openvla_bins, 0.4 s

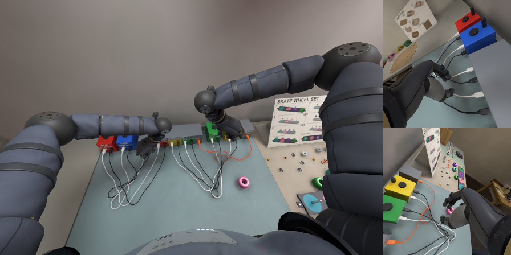R 151 33 558, 1 60 80, 99 8 -7, 25, tips 15 27 125, 24 67 125, 6 67 125, -10 41 66, -22 40 59. L -223 129 663, -1 62 79, 94 -25 22, 26, tips 15 -26 124, 24 -67 125, 7 -67 125, -10 -40 66, -22 -40 60. Base. Head -7 50. Camera 680, 0 -64 -77

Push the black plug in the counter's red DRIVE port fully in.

128 128 128 128 128 128 67 128 128 128 128 128 128 128 128 128 128 128 128 128 128 128 177 121 150 129 130 130 69 128 128 128 128 128 128 128 128 128 128 128 128 128 128 128 128 128 128 128 128
